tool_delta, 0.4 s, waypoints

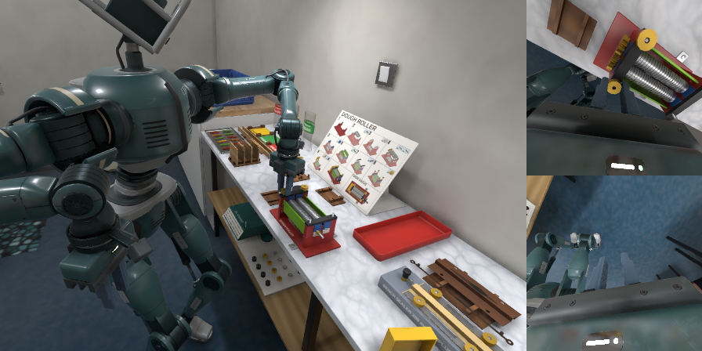R -237 423 332, 1 100 1, -16 1 -99, 25. L 91 479 793, 0 100 0, 68 0 -73, 22. Base. Camera 597, 2 48 88, 100 -4 0

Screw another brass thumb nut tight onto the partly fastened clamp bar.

R501501500500500500500 L498501504500500608478 B500500500
